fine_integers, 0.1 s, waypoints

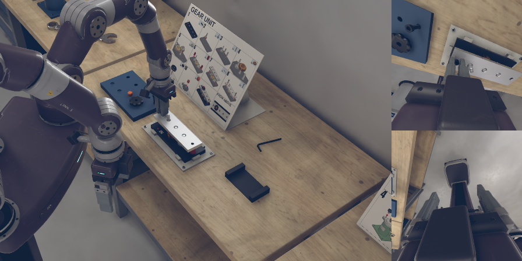R 285 -26 337, 0 0 -100, 0 -100 0, 94. L 211 551 80, 1 -1 -100, 87 -49 1, 12. Base. Camera 659 -737 1256, -18 71 -68, 97 25 0
28523,-2582,33683,31401,1,-26,9400,21127,55118,8002,27077,15741,33,1175,0,0,0

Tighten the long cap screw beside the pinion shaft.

28455,-2554,33703,31410,0,-15,9400,21147,55176,8003,30033,8851,-17,45,-92,-65,9
